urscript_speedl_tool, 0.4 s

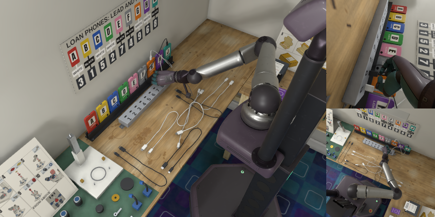R -32 1097 1148, -43 50 75, -89 -9 -45, 0, tips 17 35 106, 19 57 108, 6 44 74, -10 40 66, -22 39 59. Base. Camera 1168, 0 76 65, 100 0 0

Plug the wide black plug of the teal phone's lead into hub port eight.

speedl(in_tool([0.011, -0.009, 0.010, -0.01, 0.00, 0.02]), a=5)
rq_move(255)
set_thumb([0.003, 0.022, -0.010])
set_index([0.004, -0.020, -0.013])
set_middle([0.001, 0.000, -0.007])
set_ring([0.000, 0.000, -0.005])
set_little([0.000, 0.000, 0.000])
set_base([0.000, 0.000, 0.000])
